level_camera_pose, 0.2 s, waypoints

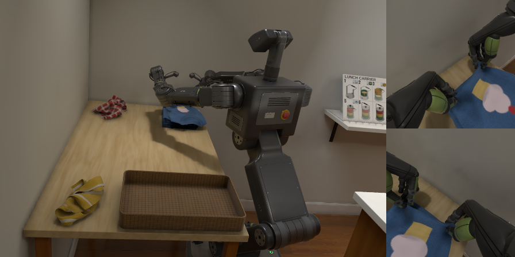R 64 648 1977, -23 95 -20, -34 11 93, 1, tips 11 40 124, 20 54 127, 4 59 126, -12 49 120, -27 50 109. L -62 644 1936, 27 95 -13, -10 -11 -99, 0, tips 18 -38 124, 22 -52 126, 5 -48 125, -13 -47 121, -28 -49 109. Base. Camera 722, 5 38 93, 99 -13 0
R516662744477595480466511593001t500500500i500500500m500500500r500500500l500500500 L484661734527595487490489401000t500500500i500500500m500500500r500500500l500500500 B500500500

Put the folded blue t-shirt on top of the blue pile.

R516662744477595480466511593000t508529485i499479491m500491495r500499500 L484661735528595486490489401000t499481492i497511494m499499498r500495501l500495500
